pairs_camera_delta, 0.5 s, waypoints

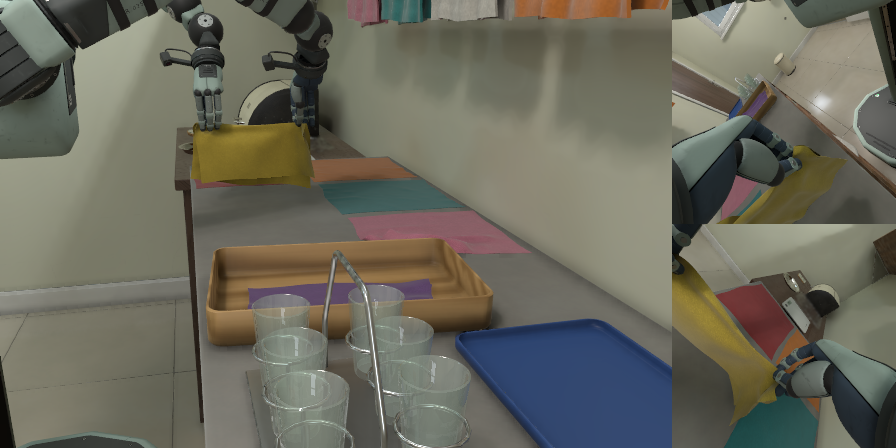R -71 -202 1274, 1 96 29, -20 -28 94, 0, tips 16 46 100, 17 55 104, 4 31 101, -11 42 103. L -255 -192 1238, 0 96 29, -20 -29 94, 0, tips 14 -29 104, 18 -40 105, 4 -38 105, -10 -39 102. Base. Camera 342, 0 -96 -29

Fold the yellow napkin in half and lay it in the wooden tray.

R: position x=+1 y=+0 z=-2 rotation rx=+0.1 ry=+0.0 rz=+0.0 thumb thumb_x=+1 thumb_y=+16 thumb_z=-11 index index_x=-1 index_y=-13 index_z=-4 middle middle_x=+0 middle_y=-2 middle_z=-1 ring ring_x=+0 ring_y=+0 ring_z=+0 | L: position x=+0 y=+0 z=-2 rotation rx=+0.1 ry=+0.0 rz=+0.0 thumb thumb_x=+3 thumb_y=-27 thumb_z=-13 index index_x=-2 index_y=+18 index_z=-9 middle middle_x=+1 middle_y=+8 middle_z=-5 ring ring_x=+0 ring_y=+0 ring_z=+0 | base forward=-6 left=-78 turn_left=-0.1
